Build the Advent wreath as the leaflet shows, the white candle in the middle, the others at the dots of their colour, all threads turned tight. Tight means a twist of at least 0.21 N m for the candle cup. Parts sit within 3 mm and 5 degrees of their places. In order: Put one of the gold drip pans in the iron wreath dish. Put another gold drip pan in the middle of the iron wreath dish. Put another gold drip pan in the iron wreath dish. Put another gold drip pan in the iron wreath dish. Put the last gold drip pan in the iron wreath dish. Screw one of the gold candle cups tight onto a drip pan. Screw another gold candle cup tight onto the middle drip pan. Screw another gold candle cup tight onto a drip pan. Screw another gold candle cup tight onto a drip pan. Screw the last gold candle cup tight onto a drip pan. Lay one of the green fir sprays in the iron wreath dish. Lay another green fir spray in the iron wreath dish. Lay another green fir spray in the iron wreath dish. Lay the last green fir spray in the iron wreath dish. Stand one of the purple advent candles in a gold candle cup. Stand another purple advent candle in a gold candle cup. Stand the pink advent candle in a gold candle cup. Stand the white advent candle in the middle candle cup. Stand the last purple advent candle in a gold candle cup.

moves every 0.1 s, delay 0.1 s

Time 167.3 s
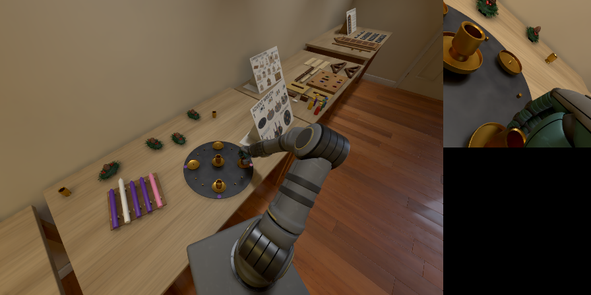C548 R529674389499600500468500595024t514520604i517556605m503557605e556570314 E478548

R503500499500572499500t500514496
R502500499500573499500
R502500499500573499500e474520532
R502500499499573499500
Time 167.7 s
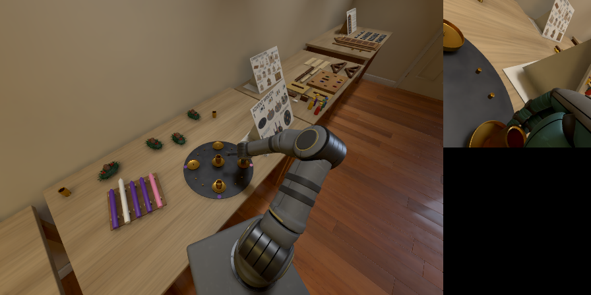C548 R530674388499600500545501589024t514521604i519558605m503558605e556573318 E478548

R501500498499573499500t500516496i499489497m501493498
R501500498499573499500t500518495m501493498e472535531
R501500498499572499500
R500500498498572499500
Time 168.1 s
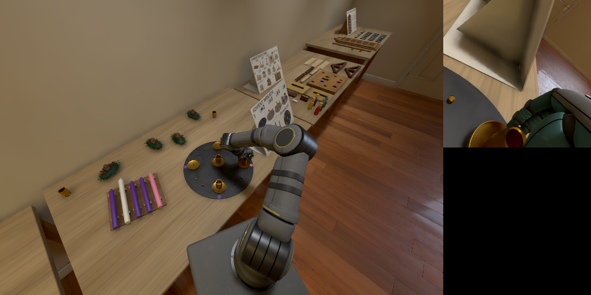C548 R530674388499600501595501530024t514520604i519556605m504557605e547582328 E478548

R500499498498563499500t500510498i499495499m500497499
R500499498499548499500t500501500i500501500m499500500
R500500498499529500500t500499500m500501500
R500500498500512500500t500499500i500502500m500502500
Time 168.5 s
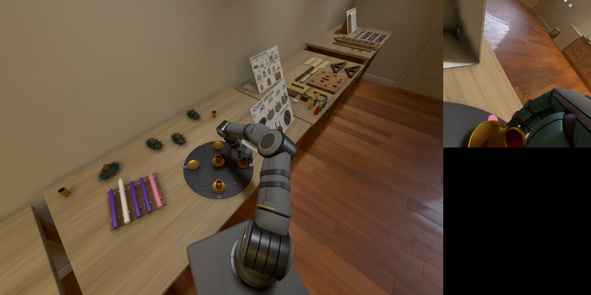C548 R530674388500600500592500460025t514520605i519557605m503557605e540593334 E478548

R500500499500496500500t500498500i500502500m500503500
R500499500500480500500t499498500i500502500m500504500
R500499501500464500500t499496500i499505500m500506500
R500499501500448500500e518472485
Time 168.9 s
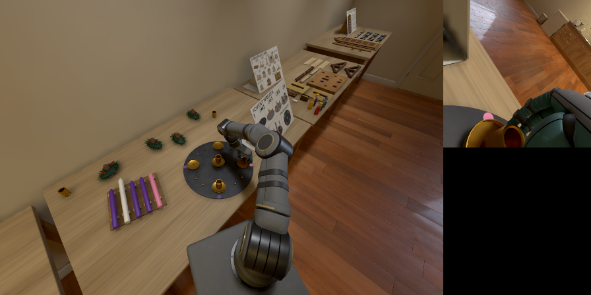C548 R530674388500600500590500456030t514517605i519560605m503560605e539594335 E478548

R501500500501437500500t499498500
R500500500501430500500
R500500499500428500500
R499499499500427500500e528467468
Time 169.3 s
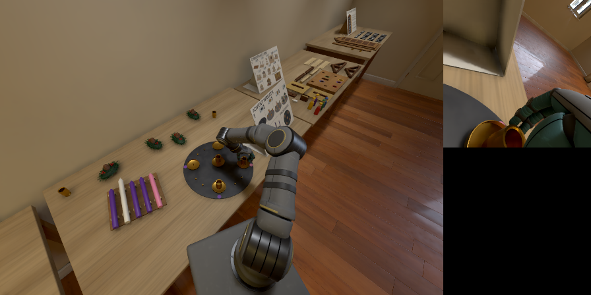C548 R530674388500600500599500516038t513514605i518564605m503565605e545584330 E478548

R499499498500427500500
R499499498500427501500e531478466
R499500498500427501500
R500500499500427501500
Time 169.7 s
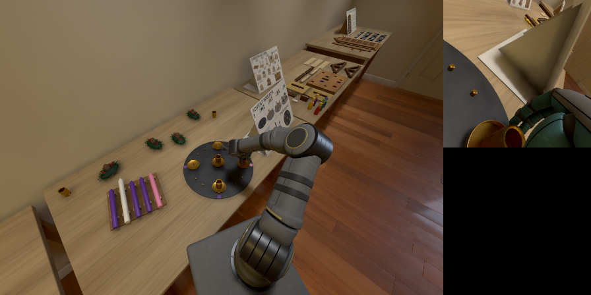C548 R530674388500600500557500582038t513514605i518564605m503565605e554574320 E478548

R500500499500427501500
R501500500501428501500
R501498501501428501500
R501497502502428501500
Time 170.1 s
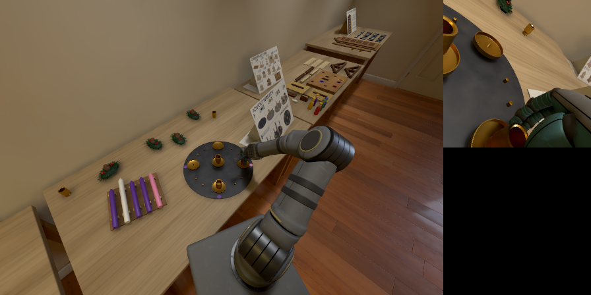C548 R529675388500600499481501598038t513514605i518564605m503565605e557570314 E478548

R501497501501427501500
R502499500500427500500
R503500499499427500500
R503500500499428499500e490543533
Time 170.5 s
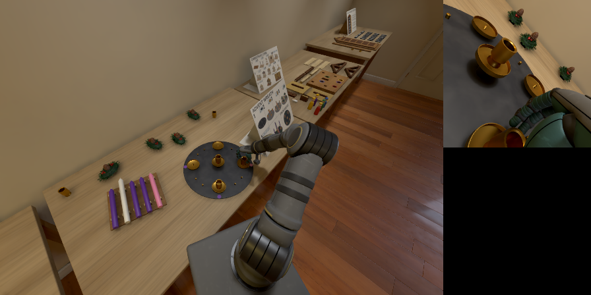C548 R529674388499600501417499555038t513514605i518564605m503565605e552573320 E478548

R502500500499428499500
R502500501500428499500
R501500501500437500500t500506500i500495500m500494500
R501500501500454500500i500489500m500489500
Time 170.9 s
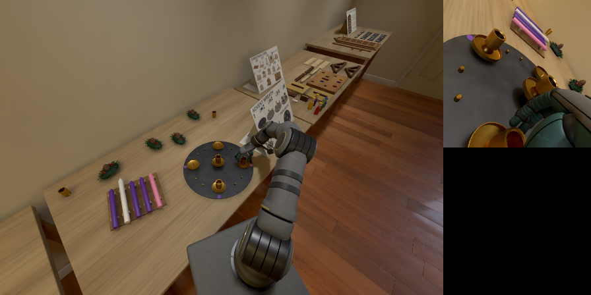C548 R530674388500600500402500479038t513514605i518564605m503565605e549586329 E478548

R500500501499472500500t500506500
Rt500505500i500495500m500495500
Rt500506499m500499499
Rt500517495i499492497m500496497
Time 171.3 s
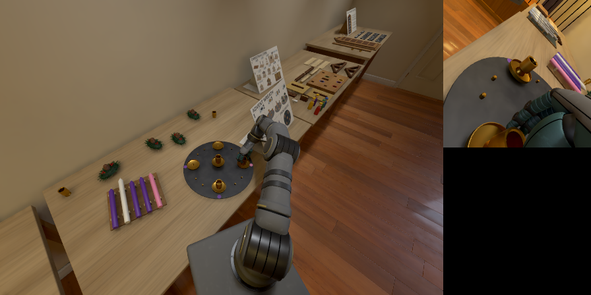C548 R530674388499600500419499442026t514518605i518556606m503557606e544596334 E478548

Rt501526490i499485494m501492496
Rt501528489i499483493m501490496
R499499500501502500500t500524492i499485495m501490497
R499499500501513500500t500519495i499488497m500492498
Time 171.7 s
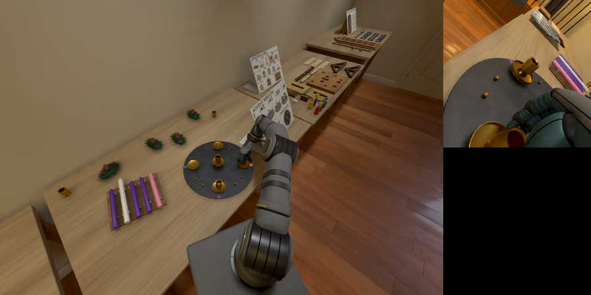C548 R530674388500600499420499441023t514521604i518555605m504557605e544597335 E478548

R499499501500528500500t500522493i499487496m500491497
R499500501500545500500t501525491i499485495m500490497
R499500501500559500500t500520494i499489497m500493498
R500499501500567500500t500521493i499488496m501492497
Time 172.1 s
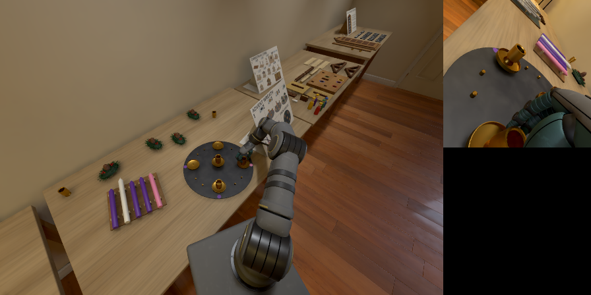C548 R530674388500600500405500468023t514520604i518555605m503557605e547591332 E478548

R500499501499571500500t500524492i499486495
R500499501499572500500t501527490i499484494m501490496
R500499501499573500500t501528490i498483494
R501499501500572500500i498484494
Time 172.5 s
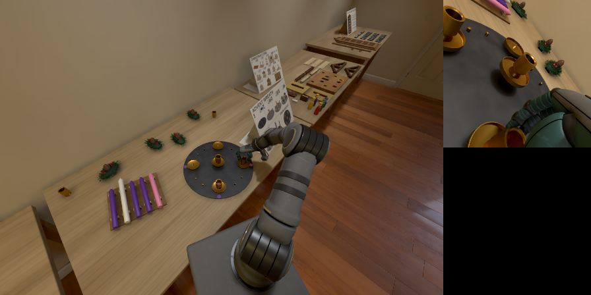C548 R529674388499600500409499542023t514520604i519555605m504557605e552577323 E478548

R501500501500572500500
R502501499499572499500
R503500498498571499500
R503499498498565499500t501527490i499486495m500491497e524517497
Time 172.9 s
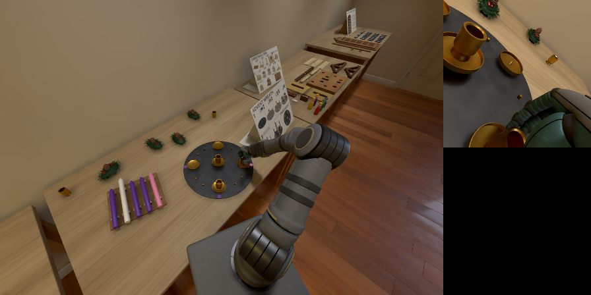C548 R529674389499600500467499594023t513520604i519555605m504557605e555570315 E478548

R503499499500558499500
R503499499500549499500t503526490i498483494m500488496
R502500499501540499500
R502500499500535499500e490508514
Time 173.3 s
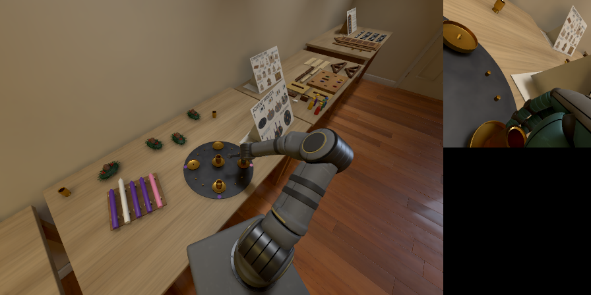C548 R530674388499600500528501596023t513522604i520557605m503558605e560574315 E478548

R502500499500532500500
R503500499500531500500
R503500498500529500500i498481493
R502500498499524499500
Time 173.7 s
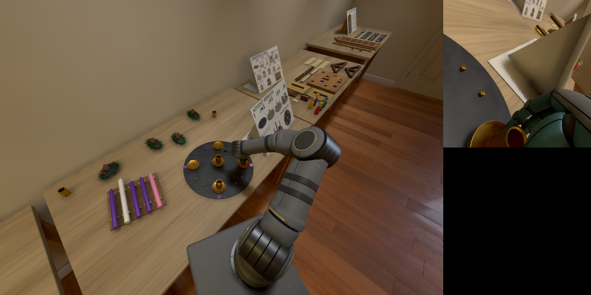C548 R530674388499600500559500580023t513522604i519557605m503558605e557576319 E478548

R502500498499519499500
R502500498499514499500
R502500498500512500500t504525491
R502500498500511500500
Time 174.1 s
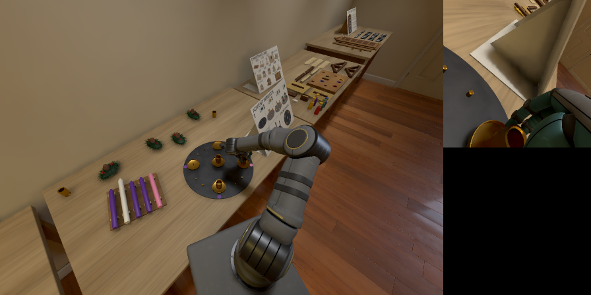C548 R530674388500600500575500567022t512522604i521556605m503558605e554578322 E478548

R502500498500511500500
R502500498499510500500
R502500498499510500500
R502500498499510500500t504524491e499506505
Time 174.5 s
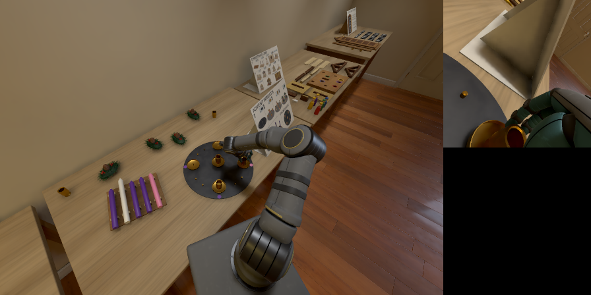C548 R530674388500600500582500558022t512522604i521556605m503558605e552579324 E478548

R502500498500511500500
R502500498500511500500
R502499498500511500500
R502500498500511500500
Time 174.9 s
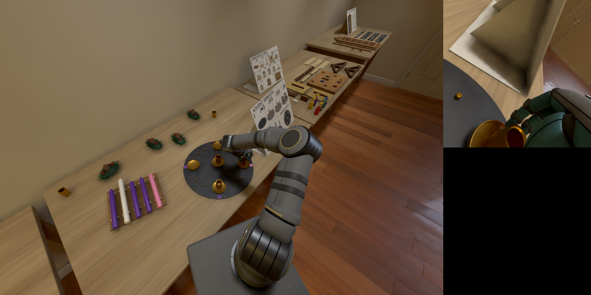C548 R530674388500600500588500548022t512522604i521556605m503558605e551581325 E478548

R500499499500499500500t506524491
hold
hold
hold
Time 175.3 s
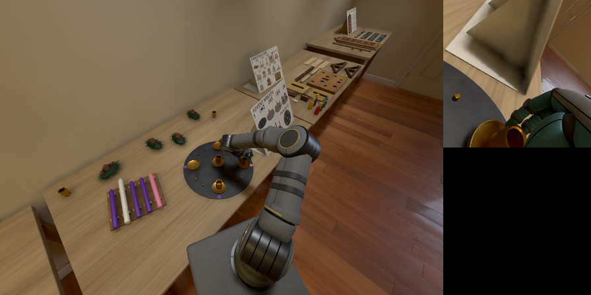C548 R529674388500600500588500547022t512522604i521556605m503558605e550581326 E478548

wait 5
R500499499500499500500t506521493m501489496
R500499499500497500500t503510498i498492498m501495499
R500499499500496500500t500499500i500501500m500501500
R500499499500495500500
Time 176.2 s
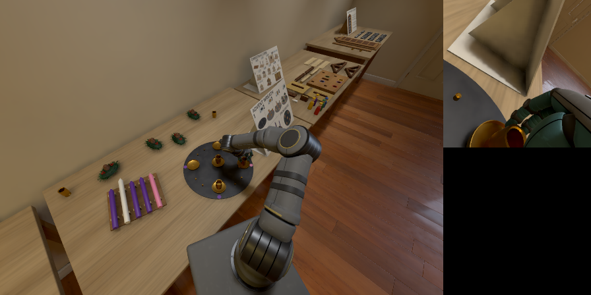C548 R529674388500600500587500549023t513522604i521556605m503558606e551581326 E478548

Rt500499500i500501500m500502500
Rt500498500i500501500m500502500
Rt500496500i500502500m500504500
Rt500492500i498507499m500507499
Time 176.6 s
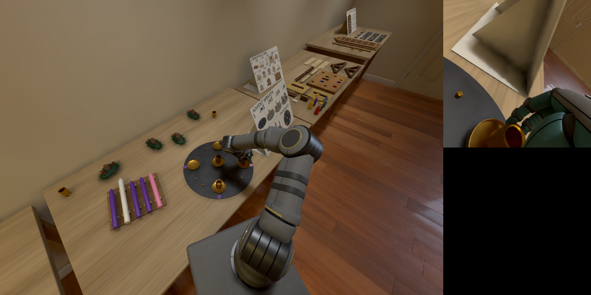C548 R529674388500600500585500552028t513520604i522560606m503560606e551580325 E478548

Ri497507499m500505499
Ri496505499
Rt500498500i498501500m501500500
hold
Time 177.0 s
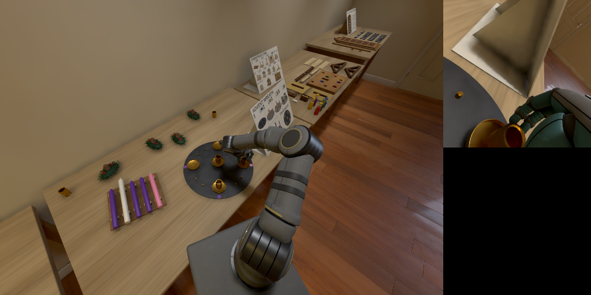C548 R529674388500600500585500552041t513513604i519567605m503566605e551580326 E478548

R501500501
Ri500499500
R501500501
hold
hold
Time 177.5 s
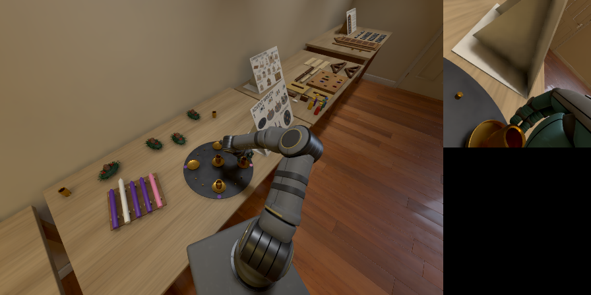C548 R530674388500600500585500553041t513513604i518566605m504566605e551580326 E478548

hold
R500488501t500496500i499504500m500504500
R500476505500499500500
R498469524500495500500t500497500
R495472545500491500500
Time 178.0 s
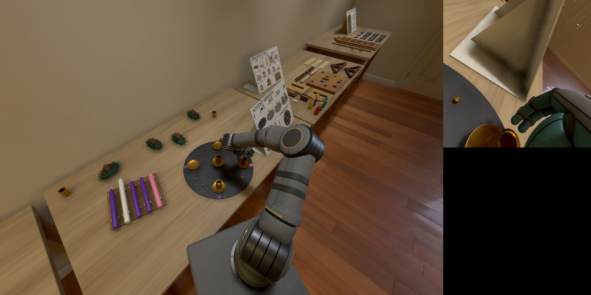C548 R530670389500600500585500553047t513510604i517569605m504569605e551579325 E478548

R491483560500486500500
R491495563500484500500e489529521
R496504553500487500500
R503509539
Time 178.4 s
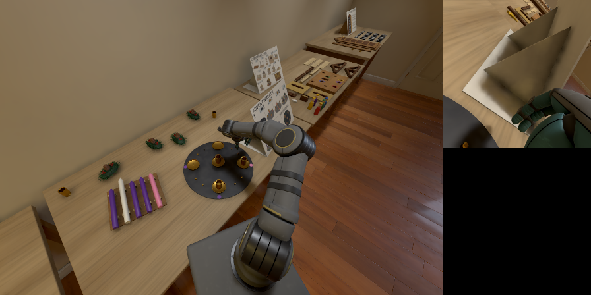C548 R527665406500600500577500564048t513509604i517570605m504570605e548582328 E478548

R506508523
hold
R502502504501500500500
hold
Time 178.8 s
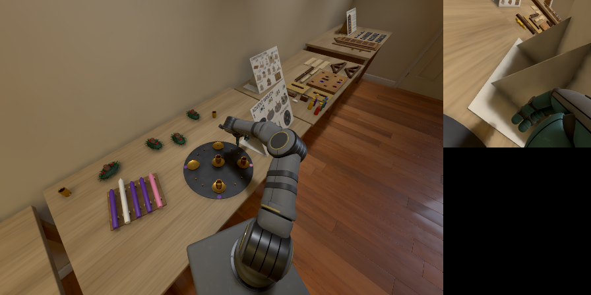C548 R529667414500600500574500568048t513509604i517570605m504570605e546589331 E478548

hold
hold
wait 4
B501498501
B505493505
